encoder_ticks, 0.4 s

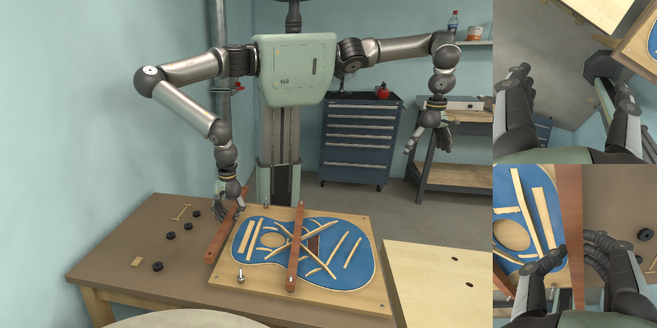R joints 82 63 -116 117 -61 -18 -105, 384 -318 101, 1 0 -100, -41 -91 0, 21, tips 0 -19 144, 23 19 147, 0 19 146, -23 19 146. L joints 133 81 -137 126 -83 3 -137, 371 414 276, -1 1 -100, 0 -100 -1, 126, tips 0 76 145, 23 -74 147, 0 -74 147, -23 -74 147. Torso joints 930. Base. Camera 1226 -391 670, -90 15 -41, 17 98 -3
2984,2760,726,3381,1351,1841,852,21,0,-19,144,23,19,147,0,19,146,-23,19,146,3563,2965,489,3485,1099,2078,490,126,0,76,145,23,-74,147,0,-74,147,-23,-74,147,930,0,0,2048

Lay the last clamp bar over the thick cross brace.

2979,2619,756,3329,1323,1862,953,6,0,-2,136,23,9,143,0,9,143,-23,9,143,3565,2968,490,3488,1097,2077,491,126,0,76,145,23,-74,147,0,-74,147,-23,-74,147,930,0,0,2048
